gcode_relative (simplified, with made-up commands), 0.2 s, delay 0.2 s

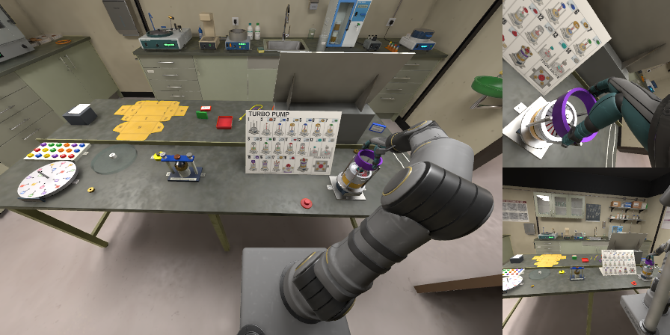R 468 -299 214, -1 -5 -100, 100 -2 -1, 81, tips 12 -11 103, 17 82 105, 3 83 106. Base. Head 0 50. Camera 17 158 688, 64 0 -77, 0 -100 0

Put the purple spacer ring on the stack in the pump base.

G91 G1 X0.4 Y-0.2 Z-0.8 A0.0 B0.0 C0.0 S66.2
